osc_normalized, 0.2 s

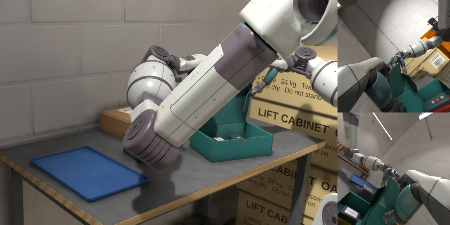R 671 -20 243, 12 67 -73, -6 74 67, 75, tips 25 12 154, 29 109 155, 6 105 154. L 650 141 244, 31 -60 -74, -15 74 -66, 75, tips 25 -11 153, 29 -107 154, 6 -106 154. Base. Camera -784 747 571, 92 -29 -27, -29 -96 6

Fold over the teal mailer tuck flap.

[-0.023, 0.009, -0.037, -0.132, -0.121, 0.068, -0.20, 0.001, -0.017, 0.000, 0.000, 0.000, 0.000, 0.000, 0.000, 0.000, -0.020, -0.014, -0.036, 0.170, -0.068, -0.072, -0.23, -0.006, 0.004, 0.000, 0.000, 0.000, 0.000, 0.000, 0.000, 0.000, 0.000, 0.000, 0.000]
